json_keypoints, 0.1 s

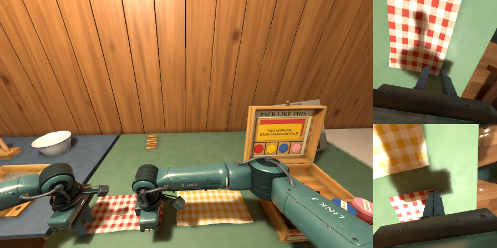R 366 89 14, -1 0 -100, -100 -3 1, 1. L 368 311 26, -1 1 -100, -100 -1 1, 28. Base. Camera 120 -4 513, 89 -3 -46, -4 -100 0
{"right": {"points": [367.3, 89.5, 133.7, 376.7, 89.8, 13.6, 355.9, 89.2, 13.8]}, "left": {"points": [369.0, 310.2, 145.9, 344.1, 310.8, 26.1, 392.1, 311.3, 25.8]}, "base": [0.0, 0.0, 0.000]}

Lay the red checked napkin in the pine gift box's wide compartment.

{"right": {"points": [368.3, 89.0, 131.6, 378.8, 89.4, 11.5, 356.3, 88.8, 11.7]}, "left": {"points": [366.0, 311.5, 141.4, 341.1, 310.8, 21.6, 389.1, 311.8, 21.3]}, "base": [0.0, -0.2, 0.000]}
